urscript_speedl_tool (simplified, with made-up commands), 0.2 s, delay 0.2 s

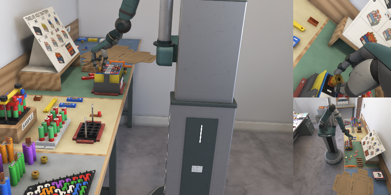R -211 478 1571, 0 100 1, -97 0 24, 4, tips 7 33 124, 23 59 126, 6 45 70. Base. Camera 1431, 1 37 93, 100 -4 0

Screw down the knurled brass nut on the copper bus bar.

speedl(in_tool([0.000, 0.000, 0.000, 0.00, 0.00, 0.00]), a=5)
rq_move(255)
set_thumb([-0.002, -0.028, 0.006])
set_index([-0.009, 0.033, 0.010])
set_middle([0.000, 0.000, 0.000])
set_base([0.000, 0.000, 0.00])
